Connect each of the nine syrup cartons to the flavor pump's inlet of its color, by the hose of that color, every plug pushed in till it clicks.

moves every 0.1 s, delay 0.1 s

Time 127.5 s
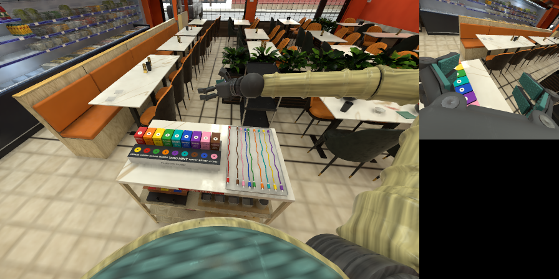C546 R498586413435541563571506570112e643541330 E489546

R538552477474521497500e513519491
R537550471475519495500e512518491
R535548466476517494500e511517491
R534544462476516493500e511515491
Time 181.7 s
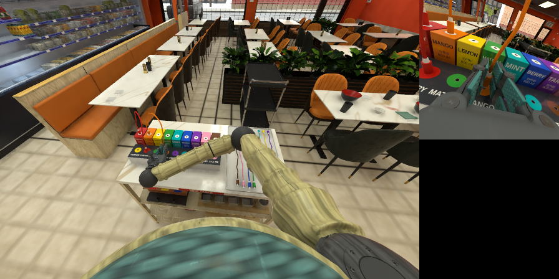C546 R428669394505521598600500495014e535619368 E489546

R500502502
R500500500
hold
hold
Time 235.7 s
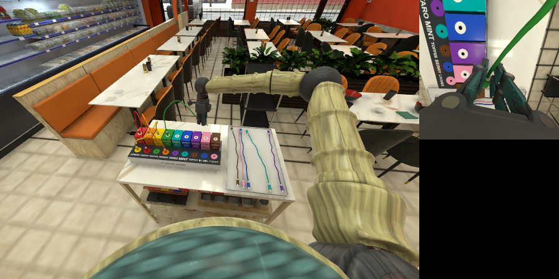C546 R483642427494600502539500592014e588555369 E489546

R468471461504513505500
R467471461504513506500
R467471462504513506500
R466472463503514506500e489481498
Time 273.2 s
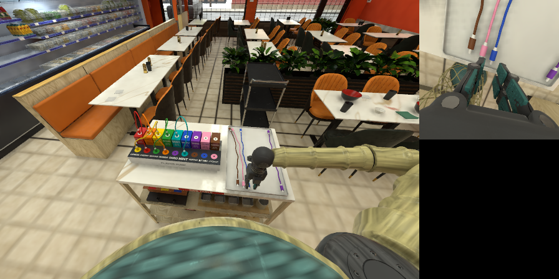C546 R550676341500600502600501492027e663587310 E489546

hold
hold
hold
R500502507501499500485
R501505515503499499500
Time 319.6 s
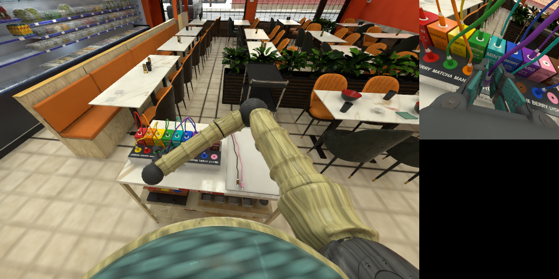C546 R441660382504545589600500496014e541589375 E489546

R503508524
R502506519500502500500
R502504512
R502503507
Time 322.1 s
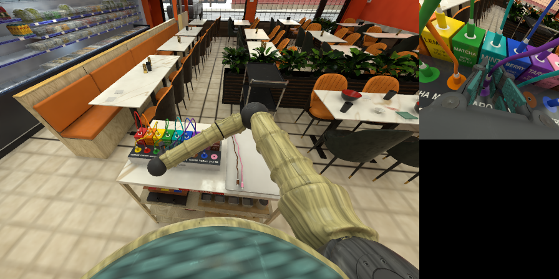C546 R443667395509546588599500490014e543593375 E489546

R499504501
R500506500
R500507499
R500507499
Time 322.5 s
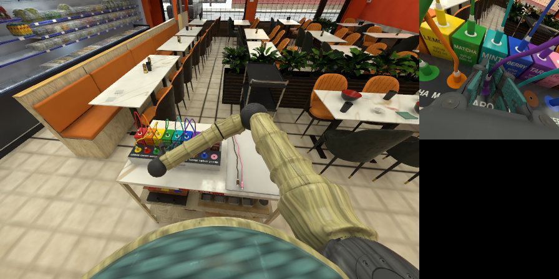C546 R443669395510546589599500489014e543594375 E489546

R500506500
R500505500
hold
hold
R500507500
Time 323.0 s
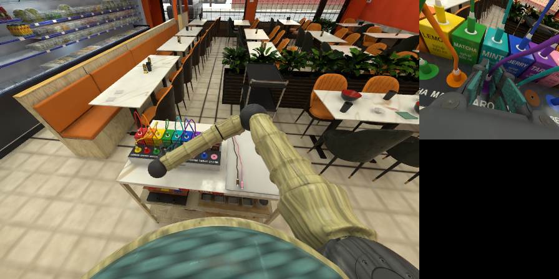C546 R443670395510545589599500489014e542595375 E489546

R500511500
R500514500
R500515500
R500513501
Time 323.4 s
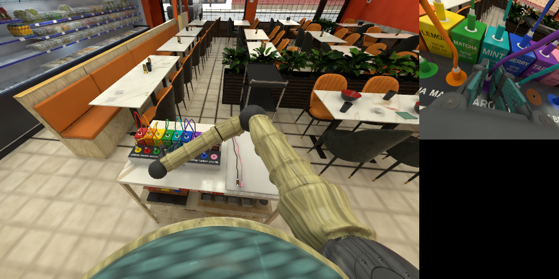C545 R443672395510544589599500489014e542596375 E489546

R500511501
R500507501
R500502501
R500501501
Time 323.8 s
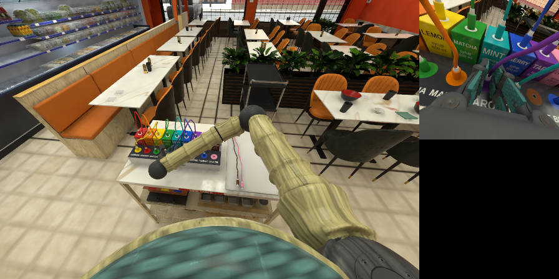C546 R443672395510544589599500489014e542596375 E489546

hold
hold
R500501500500500500513
hold
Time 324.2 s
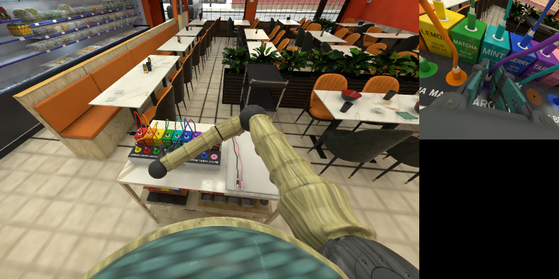C546 R443672395510545589599500489014e542596375 E489546

hold
hold
R499498498
R499496494
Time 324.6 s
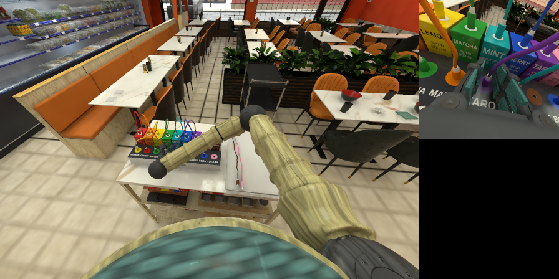C546 R443672395510545589599500489027e542596374 E489546

R499492488
R499488480
R500487473
R503490466
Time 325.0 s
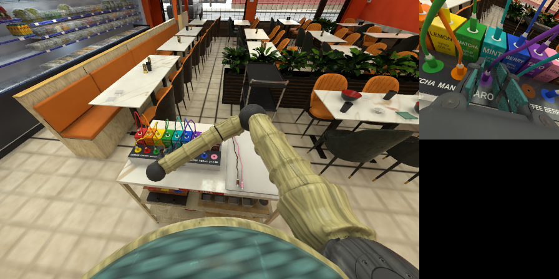C546 R443668388509545589599500490027e541595374 E489546

R510494465500500500500
R520498469
R533501476
R545503484
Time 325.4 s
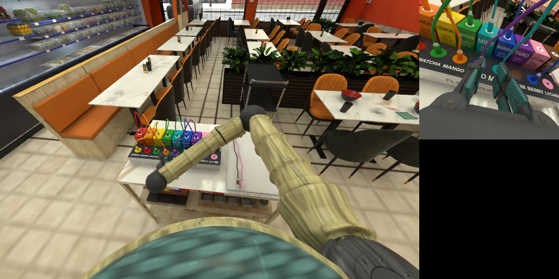C546 R449666374509545589600500490027e542596374 E489546

R553503490
R557503494e548492500
R559502495e552490498
R560502494499500500500e555490494
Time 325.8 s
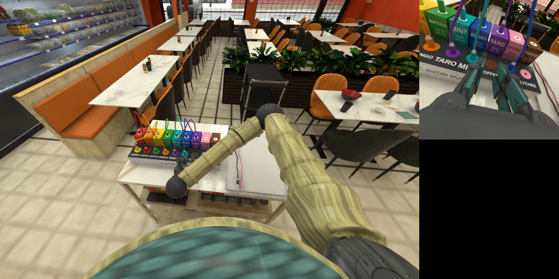C546 R471666370509545589600500490027e559594375 E489546

R560501495496501500500e562487491
R560501496492501500500e567486485
R558503499488501501500e573482479
R555505503484500502500
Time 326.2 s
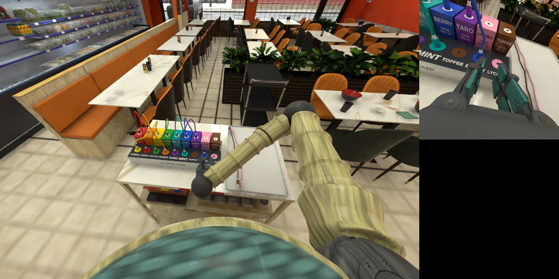C546 R497667368508553585600500490027e586588371 E489546

R552507506481500502500
R551509505478500501500
R549512499476501502500
R541512488474501503500
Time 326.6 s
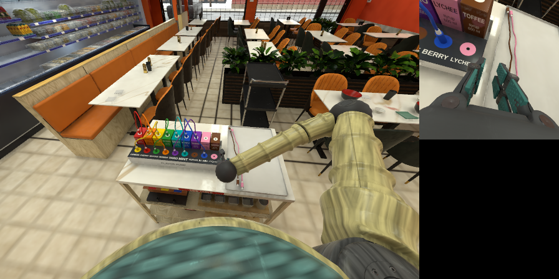C546 R520670370507575566600499490027e619579356 E489546

R534511476472500503500
R529508464471500503500
R525506456471500503500
R522504456473500502500
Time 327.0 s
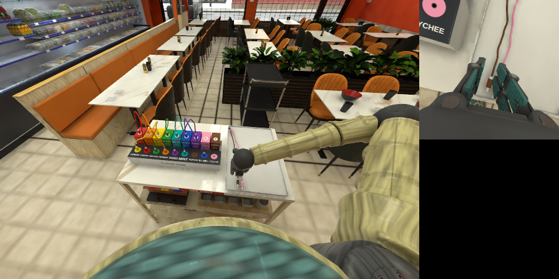C546 R535675358503595531599500490027e641572339 E489546

R518502462478500502500e521501475
R513502473484500501500
R508501483490500500500
R503500492495500500500
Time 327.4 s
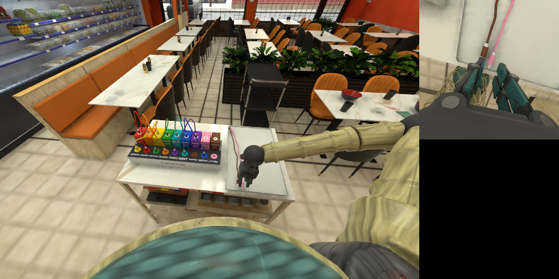C546 R542675344500600503599501489027e651571328 E489546

hold
hold
hold
R501503507501500499485
R501506515503501499500
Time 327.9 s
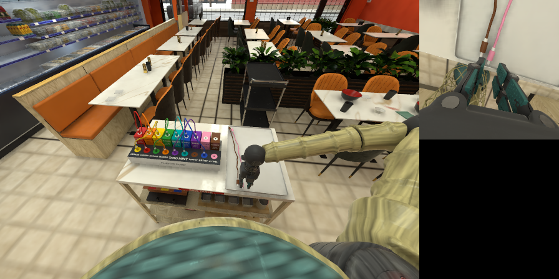C546 R542675342500600500599500489027e652571327 E489546

R502510526506502499500
R503513534508502499500
R503515533507502499500
R502517527506501499500
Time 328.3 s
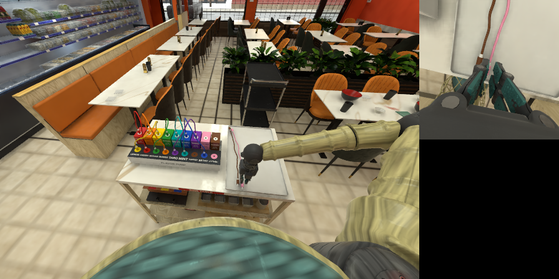C546 R543680353501600507599500487012e650572329 E489546

R501517517505501499500
R501515507
R500510501
R500506499500500500526
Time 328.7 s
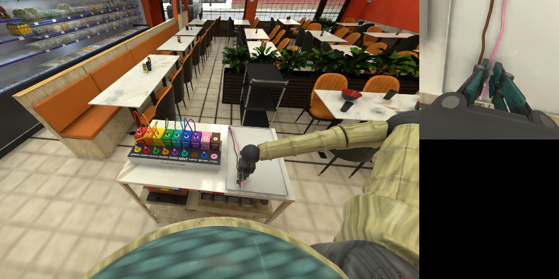C546 R544687360502599513599499486012e647574332 E489546

hold
hold
hold
R499500500500500500486
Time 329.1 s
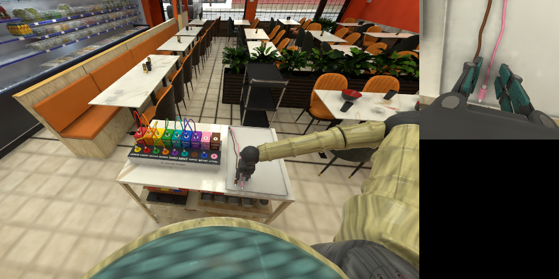C546 R544688360502599513599500486038e647574333 E489546

R500500500
R500500498
R499500490499500501500
R497500483497500501500e503503497
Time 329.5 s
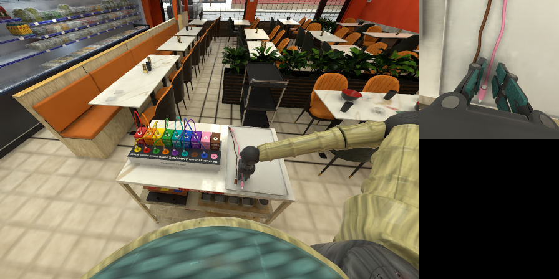C546 R544688360502599513599500486024e647574333 E489546

R497501481492500501500e500504499
R497502484488500501500
R498504491491500501500
R499506497497500501476
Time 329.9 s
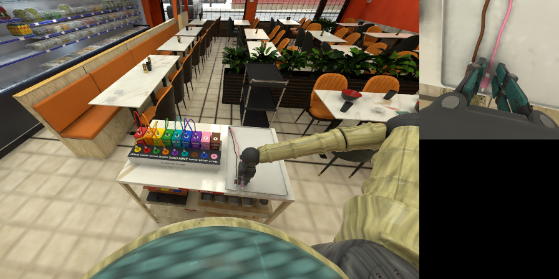C546 R543689353501600503599500486024e647575333 E489546

R499504499
hold
hold
hold
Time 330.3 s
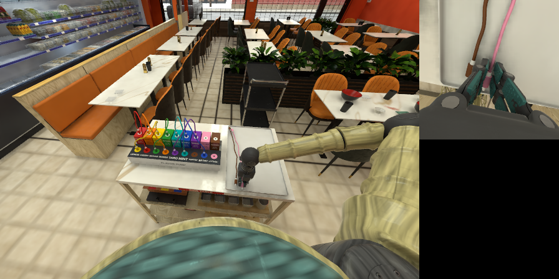C546 R543691352500600500599500486014e647576333 E489546

R499494501
R499486503501500500500
R498477508505499499500
R498471514511499498500
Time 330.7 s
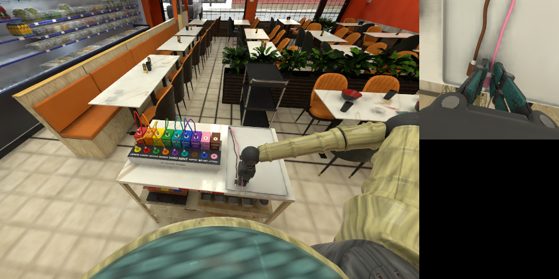C546 R543688353500600501599500486014e648575332 E489546

R496466521518500497500
R495465526524499497500
R494466531529497497500e500496500
R494468534532494497500e499503500
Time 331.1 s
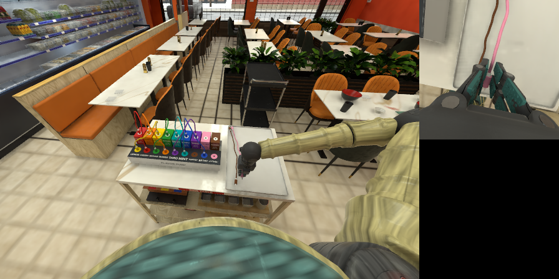C546 R542674361503597525599500487014e649570331 E489546

R493468535534490498500
R492468535535486499500
R492468533534483501500
R491467532534482503500
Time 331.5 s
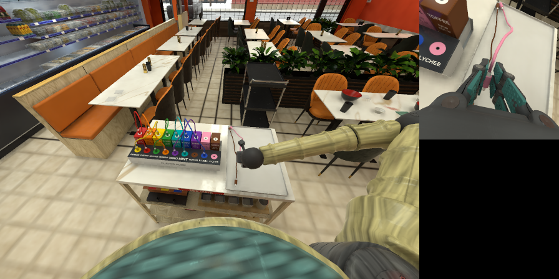C546 R539661376499574567600501501014e650571329 E489546

R488469531532484505500
R483474530529487506500
R474480529524492505500
R465487525520497504500
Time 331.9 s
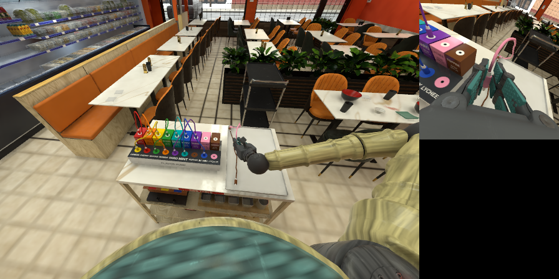C546 R534648390478537590597501524014e654576324 E489546

R459494522515503503500
R455498519511508502500
R455501517508512501500
R454502516507514501500
